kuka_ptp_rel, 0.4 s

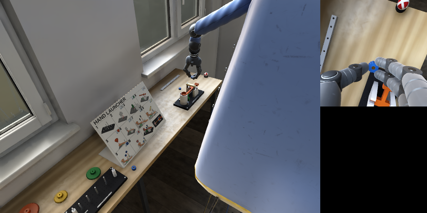R joints 78 70 -112 77 -51 -5 -97, 690 -790 866, 11 -12 -99, -96 -27 -8, 11, tips 0 -22 176, 15 12 177, -15 12 178. Torso joints 909. Base. Camera 8 454 1701, 50 -61 -62, -81 -58 -8

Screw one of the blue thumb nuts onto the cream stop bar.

PTP_REL {A1 5.18, A2 1.82, A3 -3.11, A4 8.15, A5 -1.71, A6 -3.28, A7 -19.60}
GRIP(0.0)
SET_torso({t1 2.0})
